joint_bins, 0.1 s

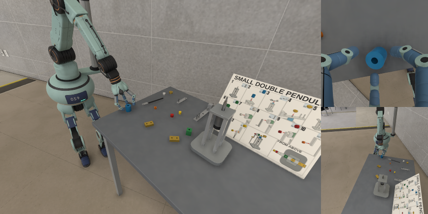R joints -18 24 111 18 18 136, 471 204 42, 25 24 -94, -67 -66 -34, 61, tips 0 -39 146, 33 19 147, -33 19 147. Torso joints 183. Base. Camera 1170 -104 529, -65 52 -56, 60 80 4

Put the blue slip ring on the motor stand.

128 129 128 129 127 126 110 128 128 128 128 128 128 128 128 128 128 128 128 128
